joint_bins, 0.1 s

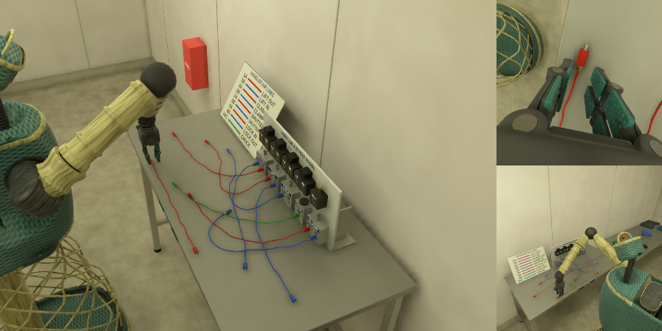R joints 123 2 49 111 -64 -46 3, 580 142 50, 1 0 -100, 99 -12 1, 29. Torso joints 645. Base. Camera 4 -1569 1368, 42 67 -61, 85 -53 0

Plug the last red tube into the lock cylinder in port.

127 126 126 128 126 131 129 65 128 128 128 128
